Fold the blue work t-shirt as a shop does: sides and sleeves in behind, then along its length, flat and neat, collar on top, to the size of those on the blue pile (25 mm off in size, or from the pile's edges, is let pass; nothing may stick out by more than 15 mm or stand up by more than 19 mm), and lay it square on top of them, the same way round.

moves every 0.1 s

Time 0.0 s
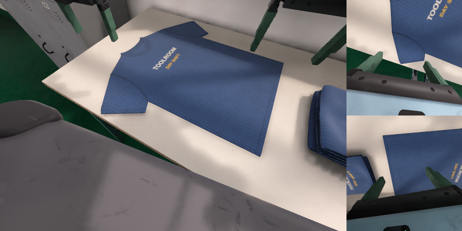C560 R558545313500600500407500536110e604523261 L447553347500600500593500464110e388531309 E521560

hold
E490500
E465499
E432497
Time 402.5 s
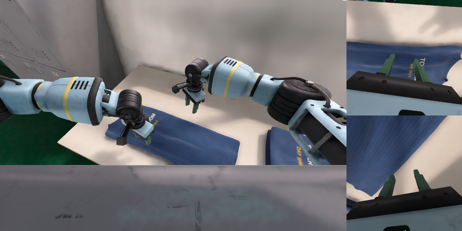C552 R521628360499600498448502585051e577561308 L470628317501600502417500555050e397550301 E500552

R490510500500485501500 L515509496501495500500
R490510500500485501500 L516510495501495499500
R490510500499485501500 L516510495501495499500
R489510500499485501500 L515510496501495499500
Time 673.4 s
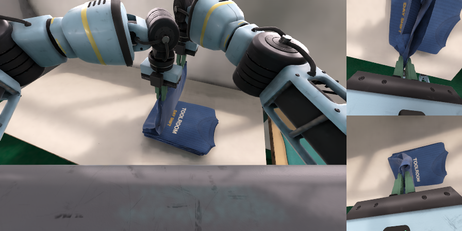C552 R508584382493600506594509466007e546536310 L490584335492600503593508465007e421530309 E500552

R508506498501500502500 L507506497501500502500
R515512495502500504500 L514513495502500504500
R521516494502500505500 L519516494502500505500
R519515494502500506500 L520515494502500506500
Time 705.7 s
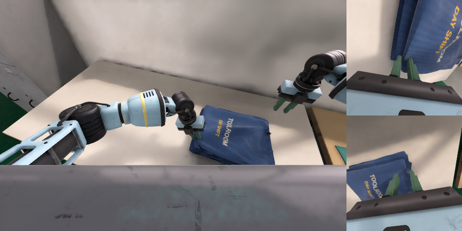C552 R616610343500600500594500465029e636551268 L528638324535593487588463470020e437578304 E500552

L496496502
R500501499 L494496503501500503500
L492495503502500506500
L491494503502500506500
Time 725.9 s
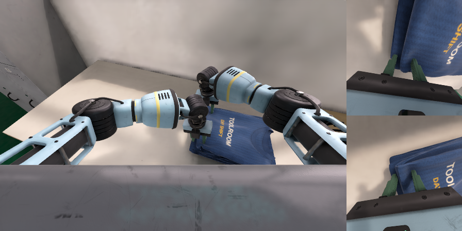C552 R547641365518598493592480466038e578568307 L531640322518598492592480467038e447574305 E500552

R500502500500500499500 L501502500
L501502500500500499500
R500501500
R501502500500500500496 L500502500500500500496
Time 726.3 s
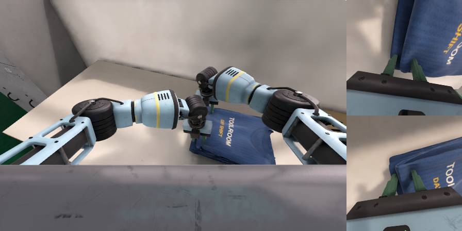C552 R547641365519598493592480466038e577568307 L531641322519598492592479467038e447574305 E500552

R502502499499500499500 L501502500500500499500
R502502499499500498495 L502502500499500498496
R502502499499500497500 L502501499499500498500
R501501499499500497494 L501502499499500498496
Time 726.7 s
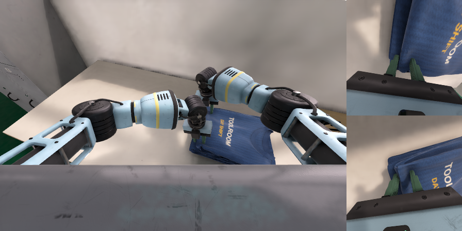C552 R548641365522597492591477466030e576568307 L532641321522597491592477467030e446575305 E500552

R502501499499500497500 L502502500499500497500
R502502500499500497497 L501501500499500497493
R503502500498500496500 L502501499499500496500
R503501499498500496495 L501502500498500496497
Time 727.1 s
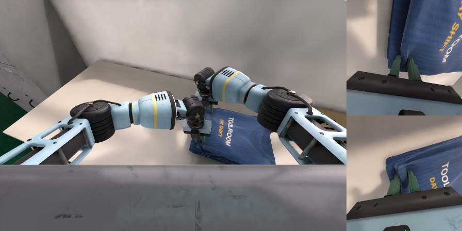C552 R548641365526596490590472467022e573568308 L533641321526596490590472467020e445577304 E500552

R503501499498500495500 L502502500498500496500
R503502500498500495495 L502502500498500495496
R503502499498500494500 L502501499498500494500
R503501499498500494497 L502502499498500494496
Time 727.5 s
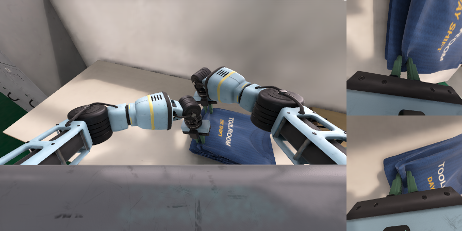C552 R549641365533594487588465468015e568568308 L534641321533594487588465468015e442579304 E500552

R503501500498500495500 L503501499498500495500
R503502500499500497495 L502501500498500497497
R503501499499500497500 L502501500499500498500
R503502499499500497500 L502502500499500498500
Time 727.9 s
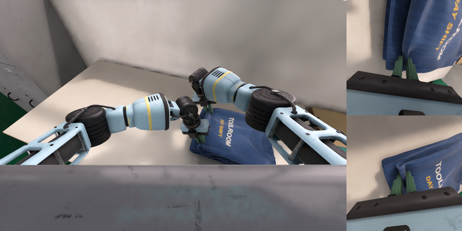C552 R550641364539591485585458469011e564568308 L534641321539591485586458470011e440580303 E500552

L502502500499500498500
hold
hold
hold
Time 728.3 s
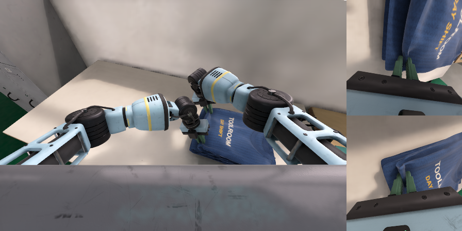C552 R550641364540590484585457469011e563568308 L535641321541590484585456470011e440581303 E500552

R502502500500500500495 L501501500500500500495
L501501500500500500495
R502502500500500500495
hold
hold
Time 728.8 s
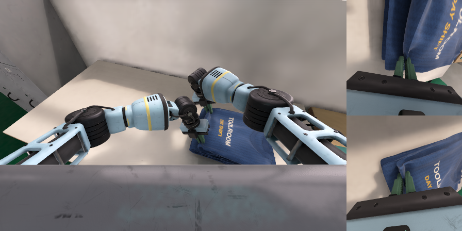C552 R550641364540590484585457469008e563568308 L535640321541590484585456470006e440581303 E500552

hold
hold
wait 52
R501501501 L500500500
R501499501500500499500 L499498500501501501500
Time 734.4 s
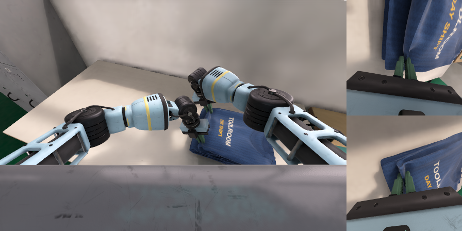C552 R550640364541590484585456469008e563568308 L535640321541590484585456470006e440581303 E500552

R500499501 L498498501
R499501501501501500500 L496500501501502500490
R499501500501502500500 L495501502
R498501500 L495502502500502500500
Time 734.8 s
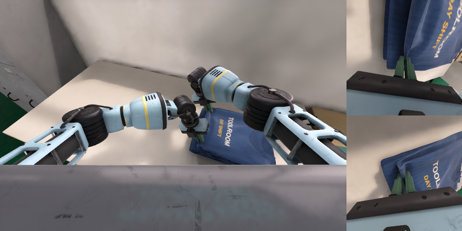C552 R550639364541590484584456467008e562567308 L533639321541590484584456467005e438580303 E500552

R498502501501502500500 L495502502
R498502501 L494502502501501501500
R498502500501501500500 L494502502501502501500
R497502500500501500500 L494502503501502500500
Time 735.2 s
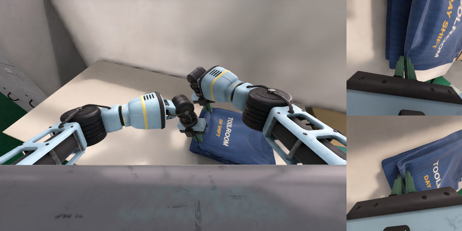C552 R549639365541590485583456465008e562567308 L532639321541590484583456465005e437580303 E500552

R498502500500502500500 L494501503
R497501500501502500500 L494501502501501501500
R497501501501502499500 L494502502501502501500
L494502502
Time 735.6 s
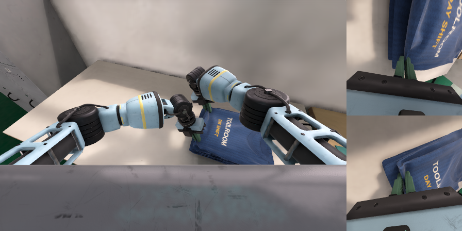C552 R548639365541590484582456463008e560567308 L530639322541590484582456462005e435580303 E500552

L496502502500501500500
hold
hold
hold
R499500500501501502500 L497499501
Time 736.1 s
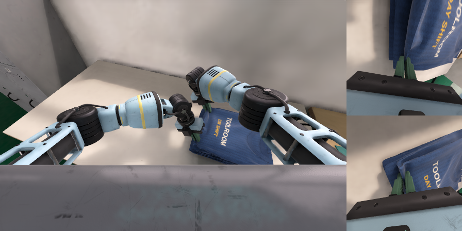C552 R548639365541590484581456462008e559567308 L529639322541590484581456462005e435580303 E500552

R499498500501501503500 L496498501501500501500
R500498500501501502500 L496499502501501501500
R499500500501502501500 L497500502
R499500500501502500500 L496500502500501500500
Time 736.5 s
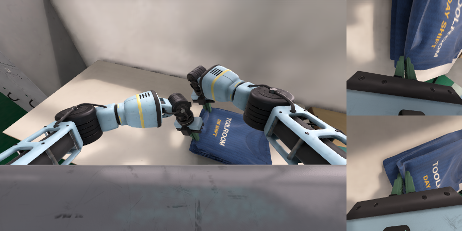C552 R548639365539591485582459460008e562567308 L528639323540590484581457461004e434579303 E500552

R498500500501502500500 L496500501501502500500
L496501501501502500500
R499501500501502500500 L496501501501502500500
R499501500501502500500 L496501501
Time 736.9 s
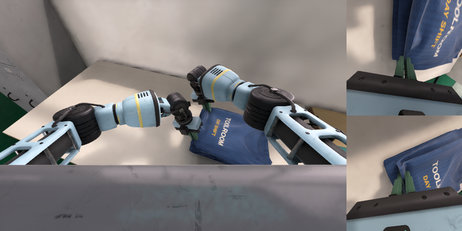C552 R547639365538591485581459458008e563567308 L527638323540590484580457458004e433579303 E500552

R499501500 L496501501501501500500
R499501500501501501500
L499501501500501500500
L500500500
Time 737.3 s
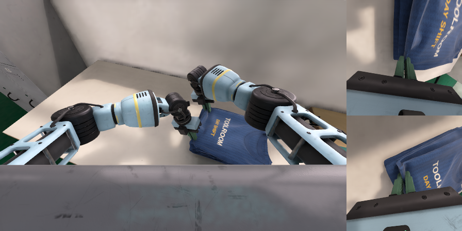C552 R547639365537592486581460456008e564567308 L526639324541590485579457457004e432579303 E500552

hold
hold
hold
hold
R500501500500500500515 L499501501500500500515
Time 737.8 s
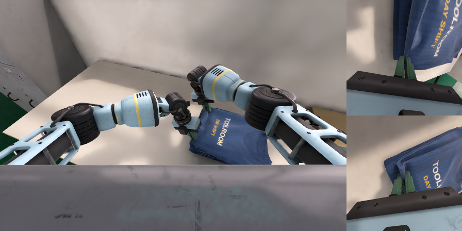C552 R547639365537592486581460456008e564567308 L526638324541590485579457457004e432579303 E500552

R499501500500500500508 L498501501500500500510
R498501501 L498501501
R498500501500500501500 L499500500500501500507
R499500500500500502508 L499500500
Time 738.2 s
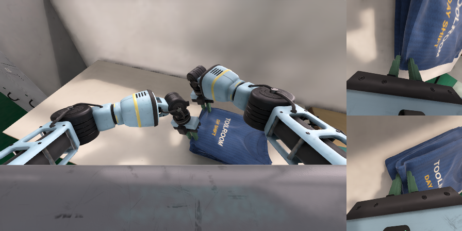C552 R547639365536592486581461457016e563567308 L525639324540590484579457457022e432579303 E500552

R499500501501500502500 L498500501
R496500502501500503500 L496499502500500502500
R494498502502500505500 L494497502501500503500
R493496502502500506500 L493496502502500504500
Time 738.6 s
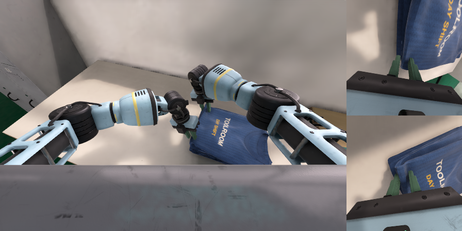C552 R545638366531594488583467456024e565567308 L523638325538591485580460456022e431578304 E500552

R493496503502500506500 L493497502502500505500
R493496503502500506500 L494496503502500505500
R493495503503500506500 L494495502501500505500
R494490503504499507500 L494491502502499507500
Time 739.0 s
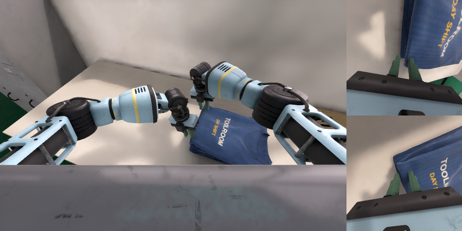C552 R542636367524597491586475455024e569566308 L521636326532594487583466456022e431575305 E500552

R494485502504498507500 L494485502503498509500
R496483502504497508500 L495482502503497511500
R496483500505497508500 L497482501503497511500
R503482497504497506500 L504482497504497510500
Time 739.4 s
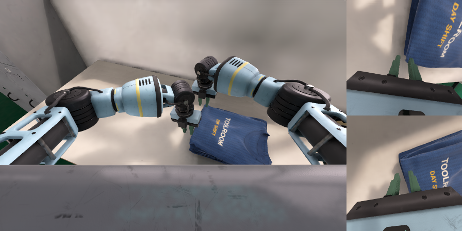C552 R540628367512599500590489457024e579563308 L518628327516599494589483458022e434567308 E500552

R509481494502496505503 L513481492504496508504
R513480491501496505500 L517481490503496507500
R514480491501496505500 L518481491503496507506
R514480491501496504500 L517480491504497507500
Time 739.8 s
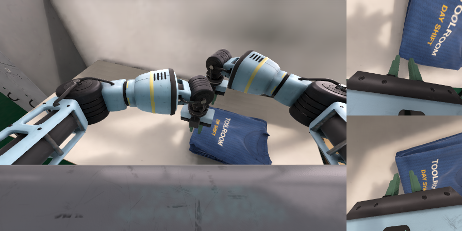C552 R545620364505600502593497463027e592560305 L526620323505600500593495463028e444561309 E500552

R512482492501496504500 L516482491504497506500
R507489495 L510489494
L503496498501499501500
L499500501
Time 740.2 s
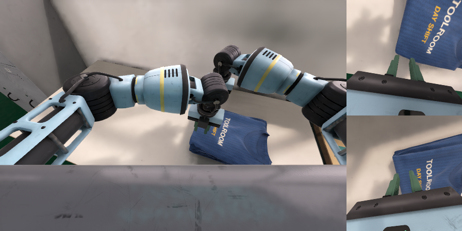C552 R548616362501600503594500465027e598558303 L529616321501600503594500465028e451557310 E500552

hold
hold
hold
hold
R500500500
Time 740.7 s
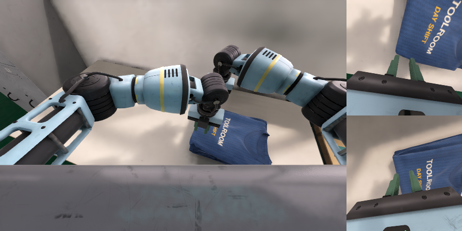C552 R548616362502600503594500465027e598558303 L529616321501600503594500465028e451557309 E500552

B499497500
B497493500
B495488500
B493483500
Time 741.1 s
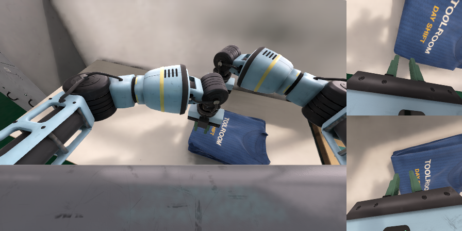C552 R548616362502600503594499465027e599558302 L529616321501600503594500465028e451557309 E500552

B491478500
B490474499
B488471499
B487468500
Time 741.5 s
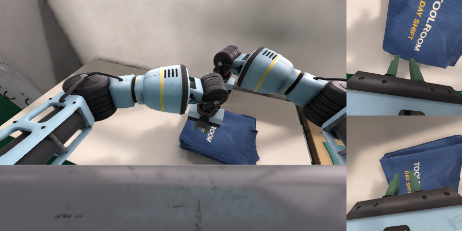C552 R548616362502600503594499465027e598558302 L529616321501600503594500465028e451557309 E500552

B486466500
B486464500
B485463499
B485463499
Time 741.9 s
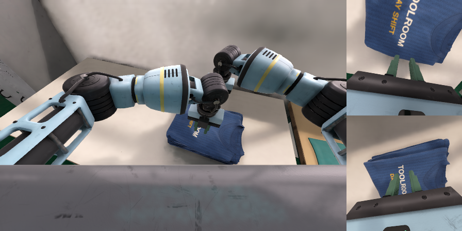C552 R548616362502600503594499465027e598558302 L529616321501600503594500465028e451557309 E500552

B485464499
B486464500
B486466500
B487469500
